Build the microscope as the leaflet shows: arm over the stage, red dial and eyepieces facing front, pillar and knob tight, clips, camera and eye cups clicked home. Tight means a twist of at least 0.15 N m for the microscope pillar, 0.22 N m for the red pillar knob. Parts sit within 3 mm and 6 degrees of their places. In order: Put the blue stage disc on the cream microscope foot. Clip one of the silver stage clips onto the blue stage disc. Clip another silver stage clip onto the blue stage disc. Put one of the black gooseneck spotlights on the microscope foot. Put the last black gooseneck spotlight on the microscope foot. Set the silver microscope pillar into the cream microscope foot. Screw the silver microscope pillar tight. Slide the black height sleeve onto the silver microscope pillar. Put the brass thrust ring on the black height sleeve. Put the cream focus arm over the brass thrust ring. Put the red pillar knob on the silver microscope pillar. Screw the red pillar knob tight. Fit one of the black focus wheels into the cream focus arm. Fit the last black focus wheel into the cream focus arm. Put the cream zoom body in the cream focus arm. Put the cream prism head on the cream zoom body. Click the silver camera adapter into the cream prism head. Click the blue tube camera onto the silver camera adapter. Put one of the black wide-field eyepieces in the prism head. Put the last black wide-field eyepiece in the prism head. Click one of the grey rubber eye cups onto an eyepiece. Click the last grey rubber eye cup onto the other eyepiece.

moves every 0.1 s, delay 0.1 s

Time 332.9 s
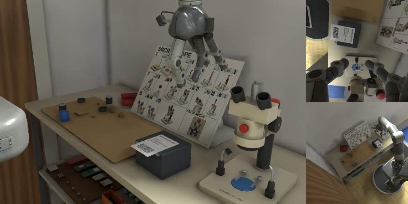C519 R520550447503600501568497573039t500468676i530626656m500530678r470622659e437438412

R453517534
R454518534501499501500
R454518534i500502498
R453518534
R453518534500499500500
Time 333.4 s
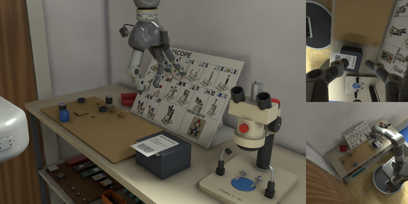C519 R494560466503600502568497574039t500468676i530623659m500530678r470623659e428435414

R454518534
R454517534
R454517534501499501500
R454518534
R453518534501499500500e487507522
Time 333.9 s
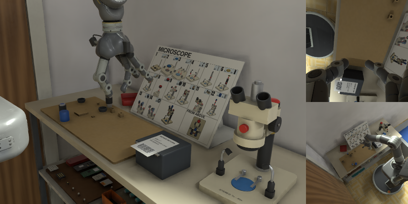C519 R468570485502600502567497575039t500468676i530623659m500530678r470623659e423437422

R453517535
R453518534501499500500
R454518533
R454518534
R453518534501499500500
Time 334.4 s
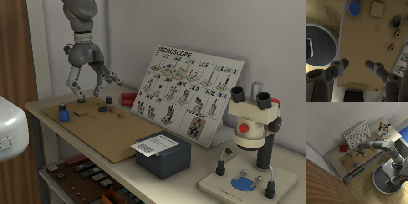C519 R442580505503600502566497575039t500468676i530623659m500530678r470623659e416442435

R453518534
R457518532501499500500
R463518527
R473519520501499501500
R484519512
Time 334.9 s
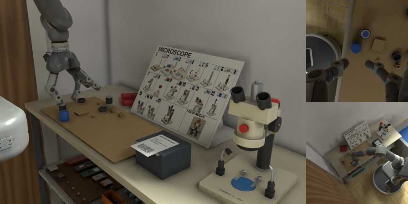C519 R419591522503600502565496576039t500468676i530623659m500530678r470623659e406451449

R493514506
R498506502501500500500
hold
hold
hold
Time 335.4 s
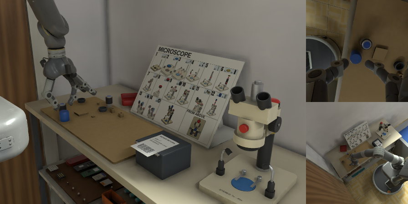C519 R416596524503600503564496576039t500468676i530623659m500530678r470623659e405455454

hold
R499508499t500495500m500505500
R499517499
R499520499
R500518500m500502500
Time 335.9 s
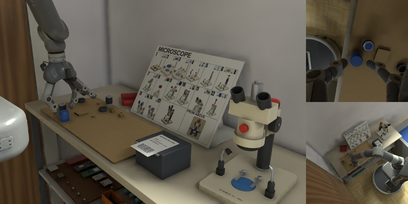C519 R416601524503600503564496576046t500464676i530623659m500534678r470623659e405457456

R500514499
R500512499
R500507500
hold
hold
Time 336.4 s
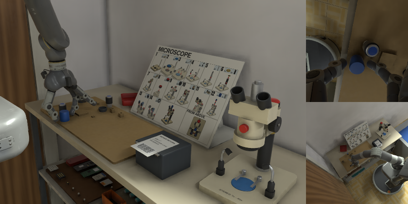C519 R416607524503600503564496576048t500463676i530623659m500535678r470623659e405461460

hold
Rt500505500i500502498m500495500r500502498
hold
Rm500495500
Rt500505500m500495500
Rt500505500m500495500
Rm500495500
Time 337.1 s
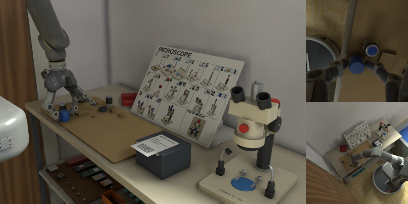C519 R416607524503600503564496576038t500468676i530622660m500529678r470622660e405461460

Rt500505500m500495500
Rt500505499m500493498
Rt500516494i500499500m500476490r500499500
Rt500526489i500496503m500460480r500496503
Rt500530487i500493506m500456477r500493505
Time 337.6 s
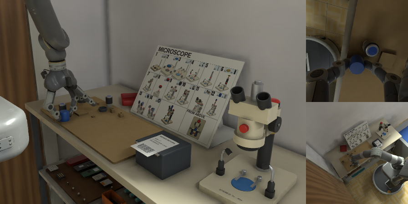C519 R416607524503600503564496576029t500472675i530619662m500524677r470619662e405461460

Rt500530487i500494504m500456477r500494504
Ri500495503r500497502
Ri500496503r500499500
Ri500492505
R501494499
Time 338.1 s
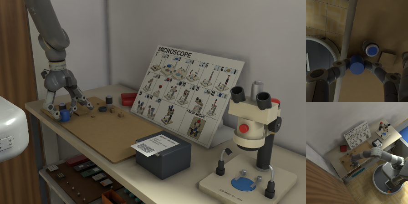C519 R416607524503600503564496576028t500473675i530610669m500524677r470605672e405461460

R501483499i500497502r500504497
R505471496i500497501
R512460491
R523459484
R533466475i500496502
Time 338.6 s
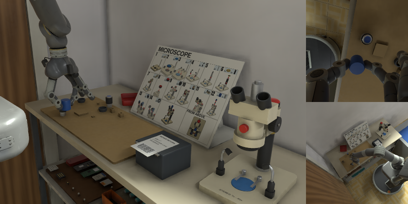C519 R420593521503600504564495576028t500473675i530602673m500524677r470602674e406454452

R540474470i500495503
R544478468
R545481467
R545481467
R545481468
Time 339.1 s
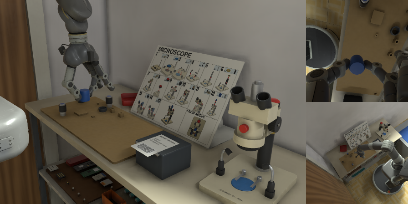C519 R442579504502600504564496576028t500473675i530597676m500524677r470602674e415442436

R544481468
R544482467
R545482467
R545481467
R544481467499499500500
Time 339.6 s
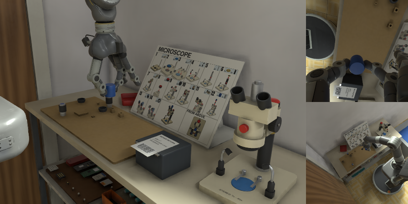C519 R467569485502600504564496576028t500473675i530597676m500524677r470602674e421437422

R544481467
R545482468
R545481468
R545481467
R544481467
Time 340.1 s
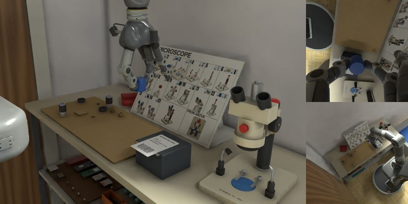C519 R492558467502600503564496577028t500473675i530597676m500524677r470602674e426435413

R544482467
R545482467e511503499
R545481467
R544481468
R545481467
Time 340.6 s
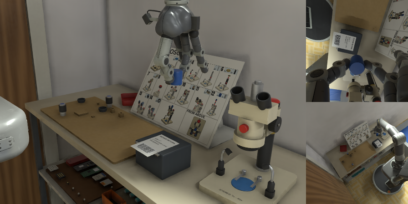C519 R517548449502600503563496577028t500473675i530597676m500524677r470602674e432436411

R545482467
R544482467
R544482468
R545481468500500499500
R542483469
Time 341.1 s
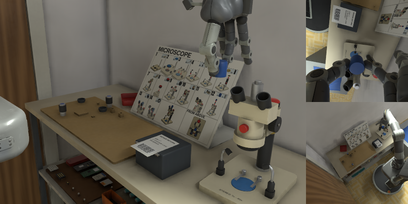C519 R541537430502600503563496577028t500473675i530597676m500524677r470602674e445440411

R538487472
R529495478
R520505485
R510508492
R503505498
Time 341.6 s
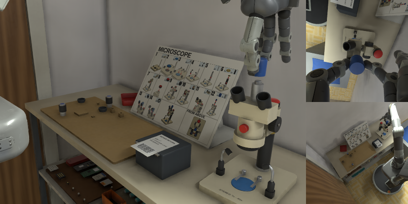C519 R558535418502600503564496577028t500473675i530597676m500524677r470602674e459448409

R500501500
hold
hold
R500500500
R500502501499500499500
R500504501
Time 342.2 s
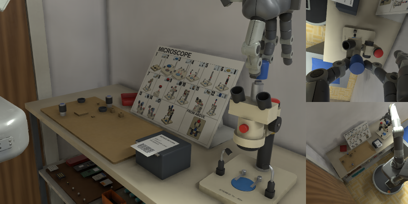C519 R558536418503600503563496577028t500473675i530597676m500524677r470602674e459448409

R500505501500500499500
R500505500
R500504500
R500505500
R500506500
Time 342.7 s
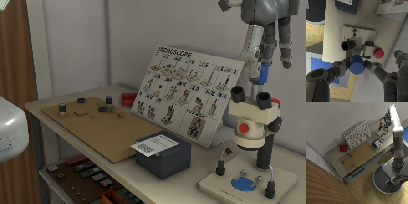C519 R558538418504600503563496577028t500473675i530597676m500524677r470602674e459448409

R500505500
R500506500
R500506500
hold
hold
R501500500
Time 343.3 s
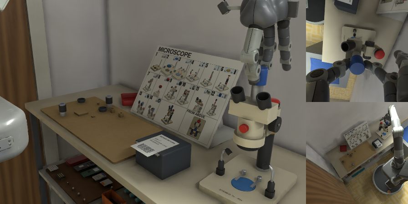C519 R558539418504600503563495577027t500474675i530597676m500524677r470602674e459448409

hold
hold
R500501500
hold
R500500500
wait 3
Rt500523491i500500499m500463483r500506497
Rt500509497i500500499m500485495r500502499
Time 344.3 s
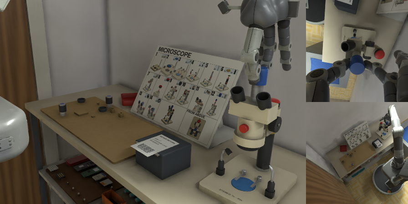C519 R558539418504600503563496577027t500474675i530597676m500524677r470602674e459448409

Rt500499500i500501500m500500501r500499500
Rt500498500i500501500m500502500
Rt500497500m500503500r500498501
Rt500497500m500503500
Rt500492500i500512493m500508500r500511494
Ri500517490m500507500r500515490
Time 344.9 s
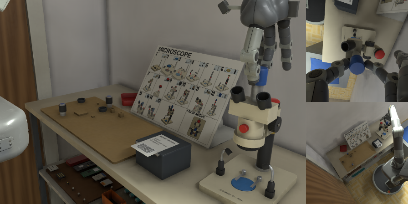C519 R558539418504600503563495577035t500470675i530597676m500528678r470602674e459448409

Rt500495501i500516490r500517487
Ri500515489r500512491
R500499500i500512491
R500489500i500509493r500505496
R498478502i500505496r500505495
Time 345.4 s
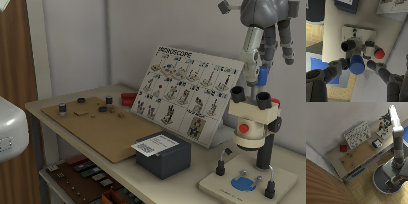C519 R558539418504600503563496577048t500463676i530619661m500535678r470619662e459448409

R485480512i500502498
R471490523r500503497
R460503532r500505496
R456513535i500503497
R455517535
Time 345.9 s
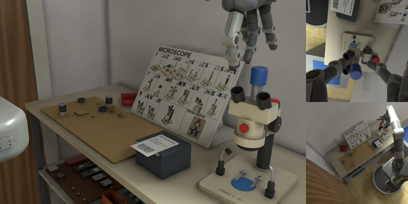C519 R547533427504600503563495577049t500463676i530622659m500535678r470621660e449442410

R455518536r500501499
R455518536
R455517536
R455517536
R455518536
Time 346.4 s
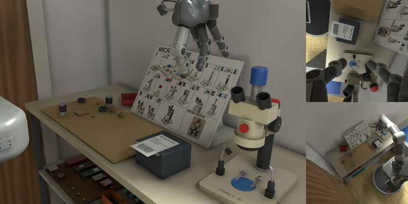C519 R522543447505600502564495577049t500463676i530622659m500535678r470625657e435436410

R455518535
R455518535501500501500
R455517535
R455518536
R455518536
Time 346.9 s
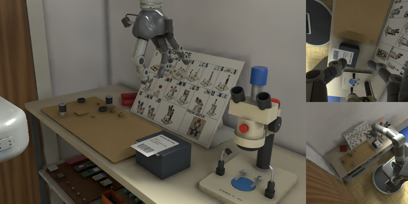C519 R497553467504600503564495577049t500463676i530622659m500535678r470625657e427435412

R455518536
R455517535
R456517535
R456518535
R455518536
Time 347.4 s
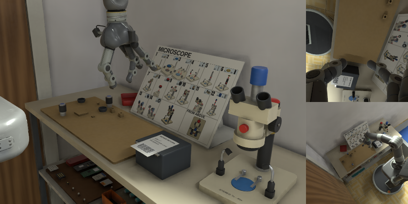C519 R472563487504600503564495577049t500463676i530622659m500535678r470625657e422436420

R455518536e488508524
R455518535
R455518535
R455517535501501501500
R455517536
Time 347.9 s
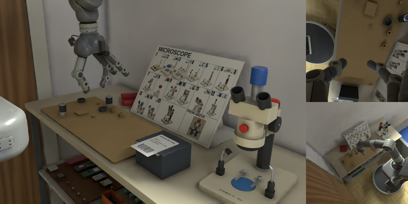C519 R447573507504600502564496577049t500463676i530622659m500535678r470625657e417441434

R455518536
R455518535
R456517534
R461518531
R466519527
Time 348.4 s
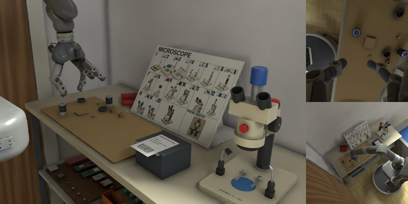C519 R422583527503600502564496576049t500463676i530622659m500535678r470625657e408451450

R477519519
R487518510
R495511504
R499504501
hold
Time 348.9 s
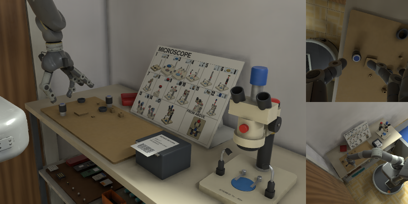C519 R411593536503600503564496576049t500463676i530622659m500535678r470625657e403460459

R501499499501500500500
hold
hold
R500514500t500503500i500502498m500497500
R500527500t500504499m500495499r500499501
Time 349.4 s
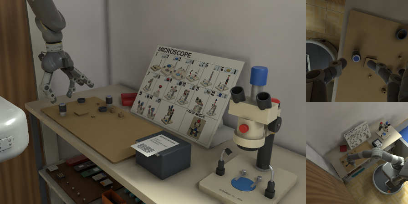C519 R411593536503600504564495576049t500463676i530622659m500535678r470625657e403459458

R500527500t500514497i500499501m500480495r500496504
R500519500t500504499i500503497m500495499r500499500
R500510499t500512497i500500499m500484496r500497502
Rt500495501i500504496m500510503r500504497
R500500500i500503497r500505496
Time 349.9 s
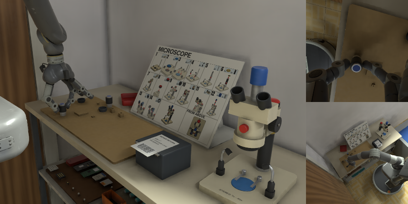C519 R411604536503600503564495576027t500472674i530620661m500523675r470619662e403465463

Rt500492502i500506495m500512503r500508493
Rt500502501m500498501r500503497
Rt500504501m500495500
hold
Rt500505500i500501499m500494500
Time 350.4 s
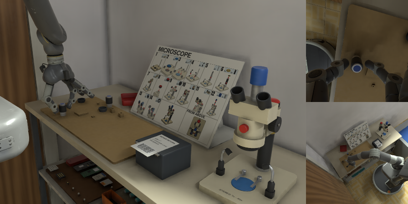C519 R411604536503600504564495576036t500469676i530624658m500528678r470624657e403465463

Rt500505500m500495500
Rt500505500m500495500
Rt500502500m500495500
Rt500503499i500501499m500494498r500499501
Rt500509497i500498502m500486495r500494505
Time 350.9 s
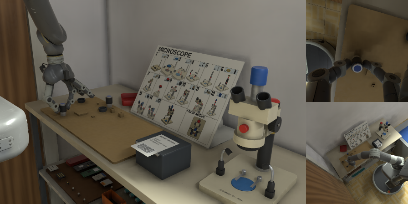C519 R411604536503600504564495576026t500474676i530623658m500523679r470624657e403465463

Rt500515494i500494505m500478490r500493506
Rt500516494i500491507m500477491r500492506
Rt500516494i500491507m500477491r500492506
Ri500494504r500492506
Ri500497502r500492505
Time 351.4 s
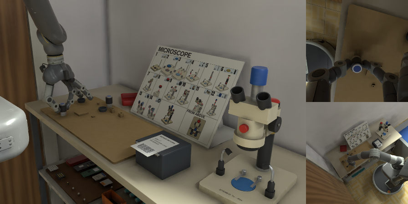C519 R411604536503600504564495576022t500475676i530612668m500521678r470615664e403465463

Rr500492505
R501498500r500492505
R502489498r500492505
R505480495i500502498r500492505
R516476484502499499500
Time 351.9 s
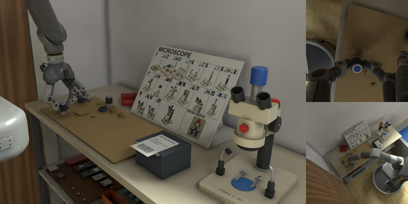C519 R411602536503600504564495576022t500475676i530606672m500521678r470603672e404464462

R528478473502499498500
R536479466503500497500
R538481463503499497500
R539481462502499496500
R539481462502500496500
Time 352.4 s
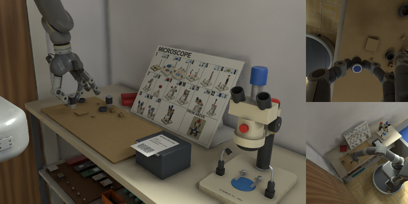C519 R426590521507599509563488577022t500476675i530602674m500521678r470598676e409450448

R538481462502499497500
R539481462503499497500
R539481462503499497500
R538481462502500496500
R538482463502500496500
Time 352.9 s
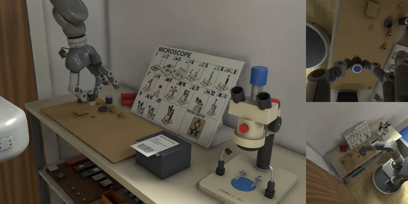C519 R448580500513598516560480577022t500476675i530602674m500521678r470598676e415438428

R539482463502499497500
R539481462502499497500
R539481462502500496500
R539481462503500496500
R539482462503499497500
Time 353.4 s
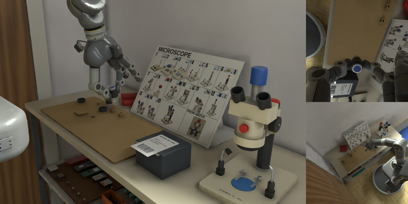C519 R470569479519596521558472577022t500476675i530602674m500521678r470598676e416432409

R539482462502499497500
R539482463502500496500
R539481463503500496500
R539481462503499496500
R540481462502499496500
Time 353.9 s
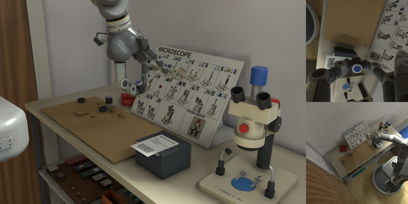C519 R491559458525593527555463575022t500476675i530602674m500521678r470598676e414430395

R539482463502500497500
R539482462502500497500
R539482462503499496500
R539482462503499496500
R539482462502499496500
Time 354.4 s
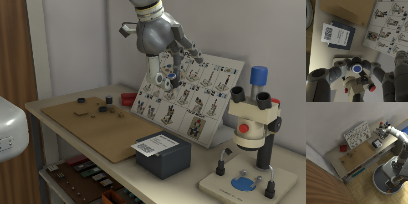C519 R513548437530589533551456574022t500476675i530602674m500521678r470598676e415429390

R539481462502500496500
R538482464503500496500
R536485467503499497500
R532491473502499497500
R525499484
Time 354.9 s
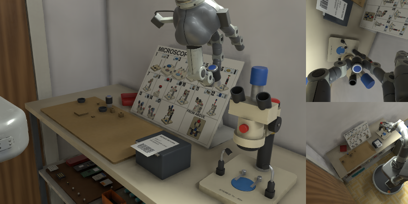C519 R534538417535586538547449572022t500476675i530602674m500521678r470598676e424431393

R517506493501501498500e517505510
R509506498
hold
hold
hold
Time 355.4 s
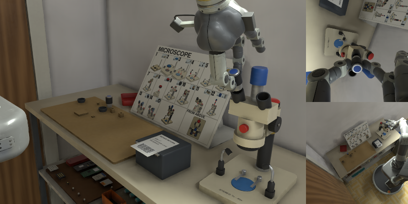C519 R542540412537584539546447571022t500476675i530602674m500521678r470598676e431433396

hold
hold
hold
R500500501
hold
hold
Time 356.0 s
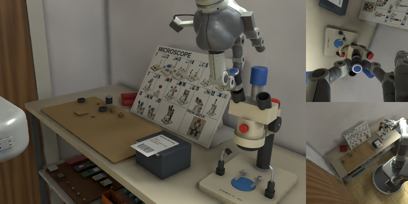C519 R542540413538584539546446571022t500476675i530602674m500521678r470598676e431433396

hold
R500501500
R500503501501499500500
R500504502
R501505501
R502505501
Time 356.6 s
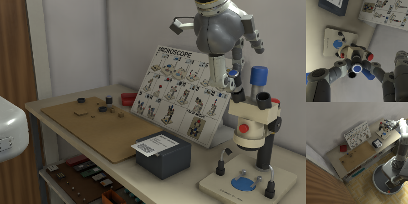C519 R542541413537584540545446571022t500476675i530602674m500521678r470598676e432433397

R502504502
R501504502
R501504502
R502504502
R502504502
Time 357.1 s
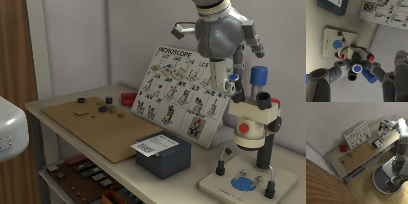C519 R543543414537584540545446571022t500476675i530602674m500521678r470598676e434434398

R501504501
R501504501
R501503502
R501502501
hold
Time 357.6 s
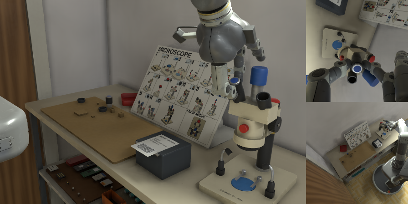C519 R544545415537584540545446571022t500476675i530602674m500521678r470598676e436434399

hold
Rt500508497i500503498m500488496
Rt500499500i500501500m500499500
Rt500498500m500501500
Rt500497500m500502500
Rt500497500m500503500
Rt500493500i500507496m500508500r500508496
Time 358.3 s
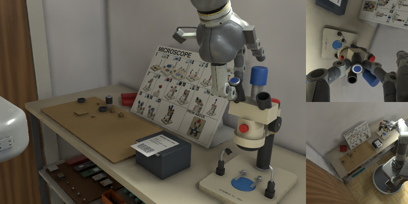C519 R544546415537584540545446571028t500473676i530602674m500524678r470598676e436434399

Ri500513491r500515491
Ri500511492r500514491
Ri500510492r500511492
Ri500511491r500511491
R497493497i500510492r500511491
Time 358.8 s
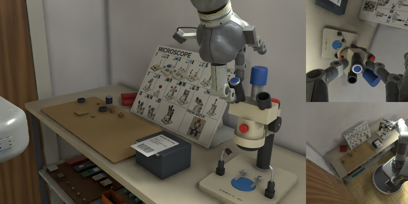C519 R544546415537584540545446571041t500467676i530615664m500531678r470614666e436434399

R492481492i500507494r500509493
R484476499500501501500
R476482516499502503500
R472494533498503505500i500501499
R471505545497504506500
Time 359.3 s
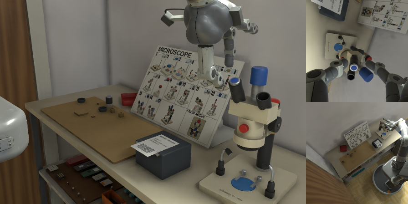C519 R536537418536585539548447570042t500466676i530624657m500531678r470625657e426431394

R471511549497505506500
R471512551498505505500
R471511551498504505500
R471511550498504505500
R471512550498505505500
